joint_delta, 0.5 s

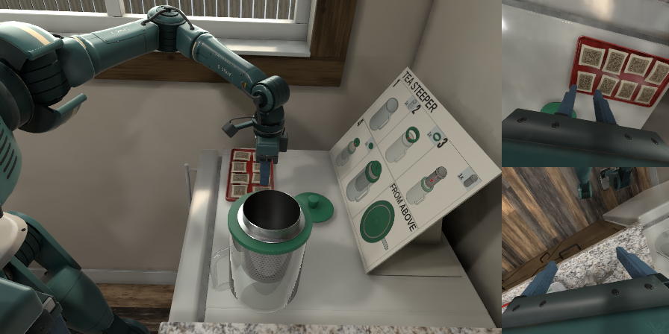R joints 114 51 -92 118 -69 97 -112, 370 -190 250, 0 0 -100, 0 100 0, 110. L joints 100 74 -113 99 -89 77 -140, 428 418 61, 0 -1 -100, -27 96 -1, 32. Torso joints 401. Base. Camera 570 -236 592, -21 77 -61, 96 29 4

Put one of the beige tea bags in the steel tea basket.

R500499500499500500500500 L474493494492491471502500 B500500500
